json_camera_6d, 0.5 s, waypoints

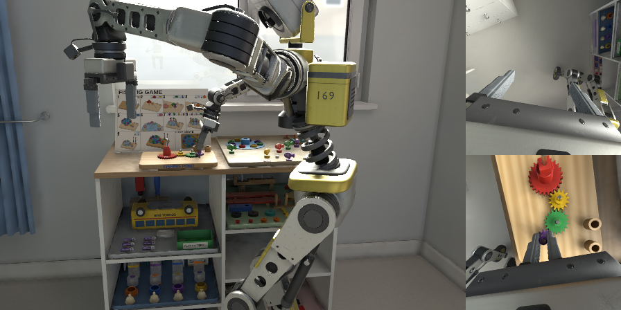R -134 -36 1642, -35 92 18, -17 -25 95, 15. L -250 -80 871, -1 97 25, 37 -22 90, 110. Base. Camera 1197, 1 -97 -24
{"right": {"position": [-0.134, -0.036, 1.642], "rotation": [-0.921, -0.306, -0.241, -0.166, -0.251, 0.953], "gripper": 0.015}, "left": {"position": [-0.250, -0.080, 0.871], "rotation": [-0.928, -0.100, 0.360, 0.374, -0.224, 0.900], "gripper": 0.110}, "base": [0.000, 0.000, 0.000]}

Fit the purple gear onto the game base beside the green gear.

{"right": {"position": [-0.134, -0.024, 1.645], "rotation": [-0.926, -0.302, -0.227, -0.154, -0.246, 0.957], "gripper": 0.000}, "left": {"position": [-0.250, -0.082, 0.872], "rotation": [-0.928, -0.099, 0.360, 0.374, -0.223, 0.900], "gripper": 0.110}, "base": [0.000, 0.000, 0.000]}
